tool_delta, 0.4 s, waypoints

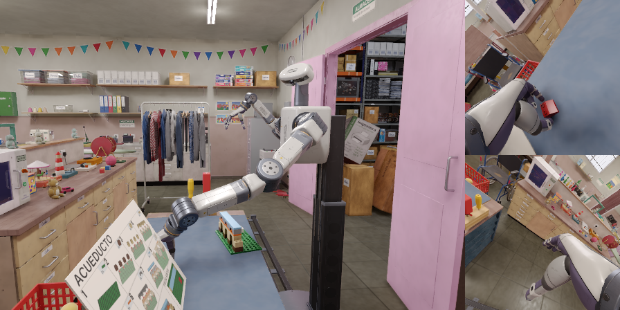R 19 71 1882, 0 100 0, -100 0 -7, 96, tips 15 -12 123, 21 106 124, 4 106 125, -13 107 122, -28 104 102. L -239 489 905, 0 100 0, 92 0 -39, 26, tips 15 -18 124, 15 -75 125, 6 -44 74, -10 -40 66, -21 -39 60. Base. Camera 522, 0 13 99, 100 0 0

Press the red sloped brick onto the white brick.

R500500500 L500500500500500500496t500496500i500503499m500500499r500500499l500500499 B500500500
